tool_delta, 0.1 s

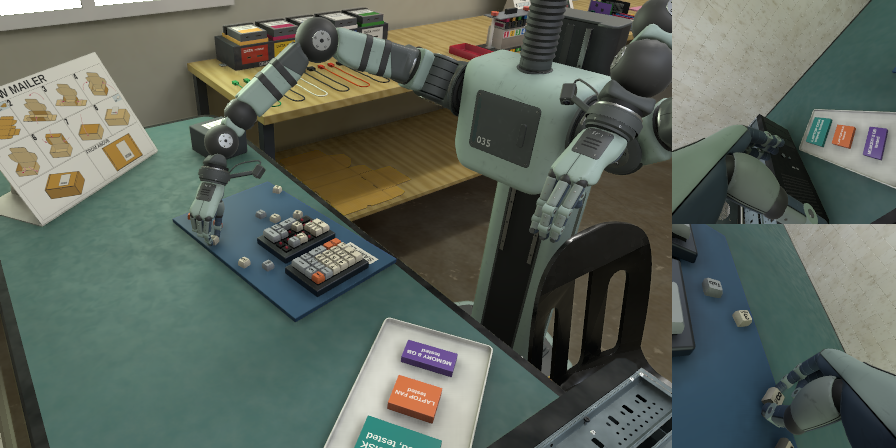R -250 661 958, 0 100 1, -31 1 -95, 7, tips 13 26 105, 13 54 105, 5 37 62, -8 34 55. L 298 377 609, 0 100 0, 74 0 67, 81, tips 13 10 103, 18 -89 104, 3 -89 105, -11 -90 102. Base. Camera 686, 1 55 84, 100 -2 0

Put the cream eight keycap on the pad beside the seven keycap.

R510497477500500504493t501506499i501496499m500500497r500500498 B500500500
